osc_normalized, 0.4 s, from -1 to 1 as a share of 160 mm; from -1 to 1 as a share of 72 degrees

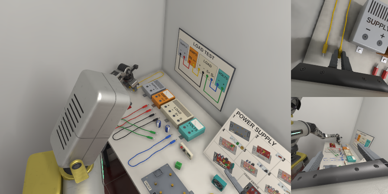R 424 -140 1271, -17 98 -7, 90 18 40, 110. L 332 710 879, 30 17 -94, 49 -87 0, 12. Base. Camera 173 -401 1961, 14 68 -72, 98 -20 0

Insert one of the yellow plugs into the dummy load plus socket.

[0.000, 0.000, 0.000, 0.000, 0.000, 0.000, -1.00, 0.038, -0.284, 0.068, 0.003, 0.000, 0.319, 0.99, 0.000, 0.000, 0.000]
